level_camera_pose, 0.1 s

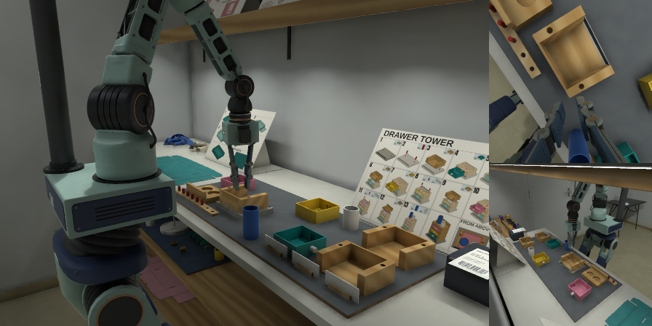R -13 337 1113, 1 100 1, 95 -1 31, 22. Base. Camera 466, 0 24 97, 100 1 0
R497584528501600501595499531022 B500500500

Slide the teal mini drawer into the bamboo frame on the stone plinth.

R504584517501600500600499508022
